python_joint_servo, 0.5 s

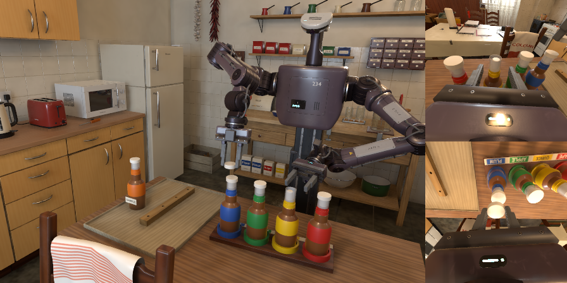R joints 119 24 -125 82 -63 19 -37, 613 -155 283, 21 1 -98, -9 100 0, 39. L joints 56 43 -106 116 55 -49 -134, 547 59 226, 94 -23 -24, -23 -97 0, 57. Torso joints 775. Base. Camera 1487 193 646, -86 -41 -29, -44 90 3
right.servo_j([2.071, 0.414, -2.182, 1.427, -1.102, 0.334, -0.644])
right.gripper.move(0.039)
left.servo_j([0.980, 0.759, -1.850, 2.025, 0.954, -0.851, -2.346])
left.gripper.move(0.057)
torso.move(0.775)
base.move(0.000, 0.000, 0.000)

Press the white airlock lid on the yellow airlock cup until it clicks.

right.gripper.move(0.028)
left.servo_j([0.972, 0.888, -1.470, 2.156, 0.027, -1.015, -1.790])
left.gripper.move(0.046)
